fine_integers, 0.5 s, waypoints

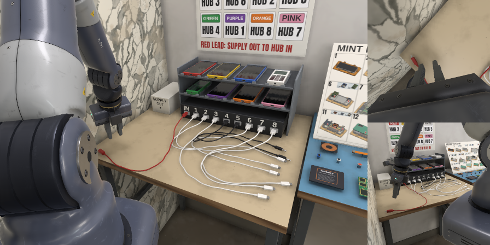R 488 95 72, 25 17 -95, 59 -81 0, 23. Base. Camera -161 -204 471, 87 10 -49, 7 -100 -7
48818,9533,7174,-28708,-9288,-4445,2272,0,0,0

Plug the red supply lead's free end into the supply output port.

46944,14515,4729,-27036,-12517,-4122,2272,-5,3,-1
